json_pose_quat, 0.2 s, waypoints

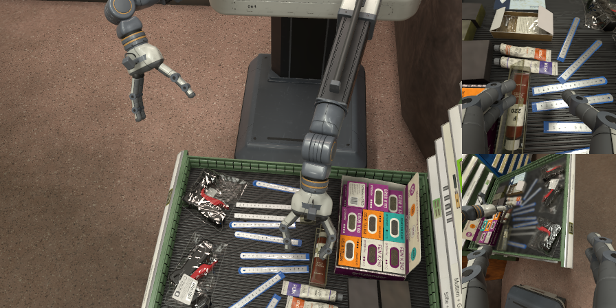R 533 -338 259, 60 45 -67, 19 -89 -42, 126, tips 0 -75 146, 12 74 147, -12 74 147. L 789 28 69, 64 -5 -77, -7 -100 0, 63, tips 0 41 146, 12 -39 147, -12 -40 147. Camera 1305 -4 1185, -56 -13 -82, -13 99 -7
{"right": {"position": [0.533, -0.338, 0.259], "rotation": [0.238, -0.913, -0.017, -0.330], "gripper": 0.126, "thumb": [0.000, -0.075, 0.146], "index": [0.012, 0.074, 0.147], "middle": [-0.012, 0.074, 0.147]}, "left": {"position": [0.789, 0.028, 0.069], "rotation": [0.013, 0.940, -0.035, 0.340], "gripper": 0.063, "thumb": [0.000, 0.041, 0.146], "index": [0.012, -0.039, 0.147], "middle": [-0.012, -0.040, 0.147]}}

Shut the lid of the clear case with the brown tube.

{"right": {"position": [0.533, -0.337, 0.259], "rotation": [0.238, -0.913, -0.017, -0.331]}, "left": {"position": [0.789, 0.018, 0.056], "rotation": [0.013, 0.940, -0.035, 0.339], "index": [0.012, -0.040, 0.147]}}
